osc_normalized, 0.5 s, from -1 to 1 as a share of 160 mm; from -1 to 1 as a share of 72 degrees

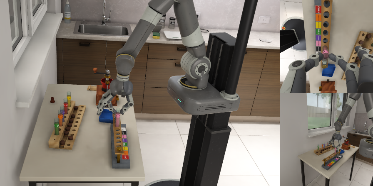R 427 -47 188, 6 -2 -100, 97 -23 6, 16, tips 0 -22 175, 30 95 176, 0 18 178, -30 95 176. Base. Camera 887 1380 1059, -33 -83 -45, -94 33 9

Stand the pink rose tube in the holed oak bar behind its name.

[-0.001, 0.000, -0.254, 0.000, 0.000, 0.000, 0.98, 0.000, 0.000, 0.000, 0.000, 0.000, 0.000, 0.000, 0.000, 0.000, 0.000, 0.000, 0.000, 0.000, 0.000, 0.000]
